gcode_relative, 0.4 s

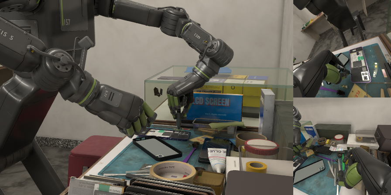R 370 -243 135, 0 65 -76, 100 0 0, 16, tips 17 25 107, 17 69 108, 6 44 74, -10 40 66, -21 39 59. L 409 53 86, -6 6 -100, 93 37 -3, 1, tips 17 -34 124, 16 -56 126, 6 -45 62, -10 -44 55, -20 -38 54. Base. Camera 609 -901 349, -29 93 -21, 95 30 -1

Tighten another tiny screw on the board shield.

T1 G91 G1 X0.0 Y0.0 Z0.0 A0.0 B0.0 C0.0 S16.3
T2 G91 G1 X-1.1 Y1.2 Z0.0 A-0.2 B0.2 C-19.2 S0.0
